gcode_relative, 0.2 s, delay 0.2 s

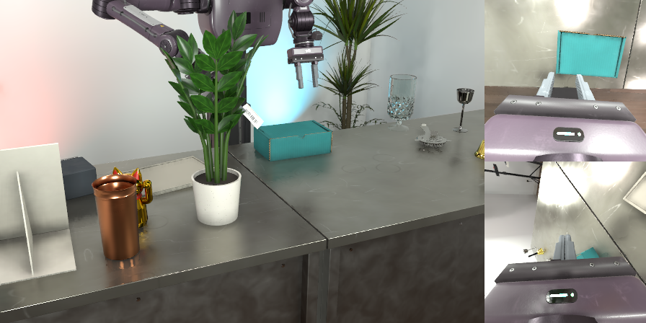R 574 -225 186, 61 47 -63, -43 -47 -77, 0. L 421 83 203, 30 -2 -95, -6 -100 0, 42. Base. Camera 1971 -788 603, -87 35 -36, 38 92 -1

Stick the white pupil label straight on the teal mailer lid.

T1 G91 G1 X-8.7 Y46.0 Z-2.8 A1.9 B-1.5 C12.3 S0.0
